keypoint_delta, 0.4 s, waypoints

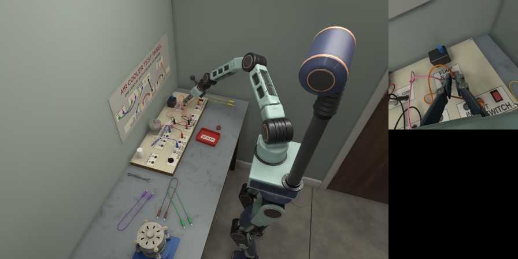R -78 1165 1394, -55 79 27, 47 3 88, 11. Base. Camera 1245, -1 72 69, 100 2 0

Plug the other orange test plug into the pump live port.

R501512500504499509494499489
